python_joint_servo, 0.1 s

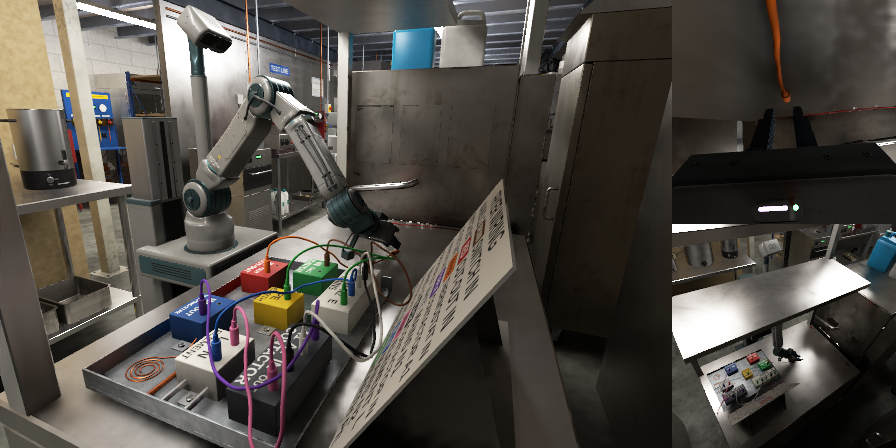R joints 4 37 -11 102 75 64 46, 629 64 40, 29 77 -57, -94 34 -1, 22. Torso joints 437. Base. Camera 865 -839 356, -39 88 -28, 91 41 1
arm.servo_j([0.070, 0.654, -0.186, 1.784, 1.316, 1.119, 0.808])
arm.gripper.move(0.022)
torso.move(0.437)
base.move(0.000, 0.000, 0.000)

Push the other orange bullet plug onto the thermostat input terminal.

arm.servo_j([0.058, 0.678, -0.171, 1.786, 1.336, 1.098, 0.784])
arm.gripper.move(0.021)
